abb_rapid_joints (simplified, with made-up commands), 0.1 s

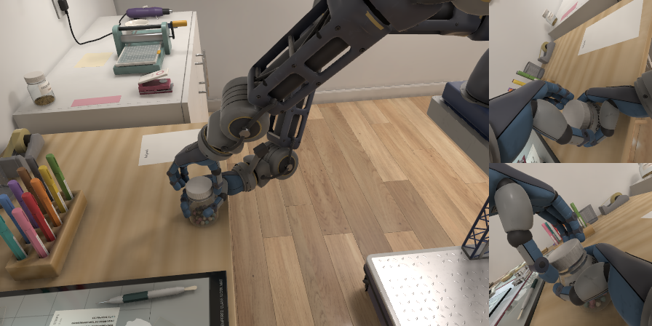R joints 16 82 24 86 141 60 -104, 858 4 48, 42 90 -10, 91 -43 0, 30, tips 13 18 102, 18 62 104, 4 59 104, -10 64 101. L joints -1 58 15 80 4 8 -30, 848 -24 87, 2 3 -100, -86 50 0, 59, tips 13 -3 104, 17 -75 105, 3 -75 105, -11 -75 102. Torso joints 529. Camera 788 482 527, -4 -79 -62, -100 8 -4
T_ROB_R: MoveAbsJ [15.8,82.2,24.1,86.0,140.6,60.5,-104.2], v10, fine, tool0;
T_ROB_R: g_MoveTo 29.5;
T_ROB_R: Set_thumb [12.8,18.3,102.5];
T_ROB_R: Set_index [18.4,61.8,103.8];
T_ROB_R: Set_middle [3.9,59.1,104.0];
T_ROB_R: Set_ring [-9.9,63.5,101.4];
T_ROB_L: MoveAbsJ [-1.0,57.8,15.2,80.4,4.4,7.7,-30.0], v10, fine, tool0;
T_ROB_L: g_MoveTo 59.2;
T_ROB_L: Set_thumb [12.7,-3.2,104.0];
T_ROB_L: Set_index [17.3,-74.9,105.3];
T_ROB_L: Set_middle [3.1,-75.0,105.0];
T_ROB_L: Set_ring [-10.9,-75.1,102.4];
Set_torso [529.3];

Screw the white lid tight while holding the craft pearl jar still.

T_ROB_R: MoveAbsJ [15.8,82.2,24.0,86.0,140.6,60.3,-104.1], v20, fine, tool0;
T_ROB_R: g_MoveTo 14.7;
T_ROB_R: Set_thumb [15.2,51.6,90.7];
T_ROB_R: Set_index [16.7,39.7,98.4];
T_ROB_R: Set_middle [3.7,48.5,99.4];
T_ROB_R: Set_ring [-9.7,56.2,100.1];
T_ROB_L: MoveAbsJ [-18.9,56.1,-8.0,82.0,12.8,5.1,-7.2], v1000, fine, tool0;
T_ROB_L: g_MoveTo 59.0;
T_ROB_L: Set_thumb [12.8,-2.7,104.0];
T_ROB_L: Set_index [17.3,-74.7,105.3];
T_ROB_L: Set_middle [3.4,-75.2,105.1];
T_ROB_L: Set_ring [-10.9,-75.2,102.3];
